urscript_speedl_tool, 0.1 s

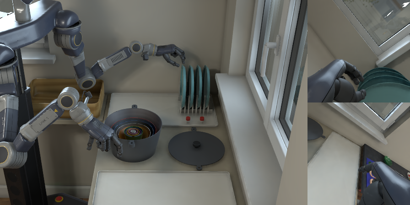R -171 950 1248, 0 100 0, 96 0 -26, 96, tips 15 -13 123, 24 106 124, 6 106 125, -10 40 66, -21 39 60. L 141 944 1970, 66 75 2, -75 66 -3, 18, tips 15 -30 124, 23 -63 126, 6 -63 125, -10 -40 66, -22 -39 59. Base. Camera 1206, 0 51 86, 100 -1 0

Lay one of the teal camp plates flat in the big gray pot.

speedl(in_tool([0.000, 0.000, 0.000, 0.00, 0.00, 0.00]), a=5) # right
rq_move(0) # right
set_thumb([0.000, 0.000, 0.000]) # right
set_index([0.000, 0.000, 0.000]) # right
set_middle([0.000, 0.000, 0.000]) # right
set_ring([0.000, 0.000, 0.000]) # right
set_little([0.000, 0.000, 0.000]) # right
speedl(in_tool([0.010, 0.009, 0.063, 0.00, 0.00, 0.00]), a=5) # left
rq_move(208) # left
set_thumb([0.000, 0.000, 0.000]) # left
set_index([0.000, 0.000, 0.000]) # left
set_middle([0.000, 0.000, 0.000]) # left
set_ring([0.000, 0.000, 0.000]) # left
set_little([0.000, 0.000, 0.000]) # left
set_base([0.000, 0.000, 0.00])
